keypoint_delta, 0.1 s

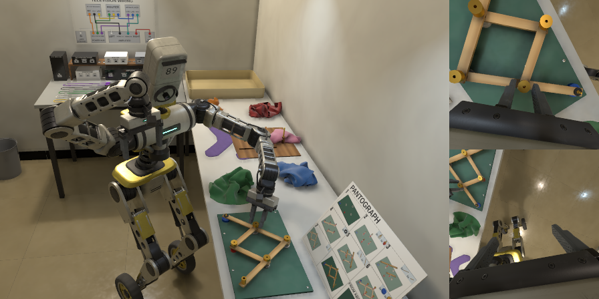R -223 578 964, 0 100 0, -70 0 -71, 110. L 166 942 1058, -17 96 -24, -83 0 56, 33. Base. Camera 999, 2 51 86, 100 -5 0

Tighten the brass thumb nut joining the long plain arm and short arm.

R500500500 L500500500496500503506500497 B500500500
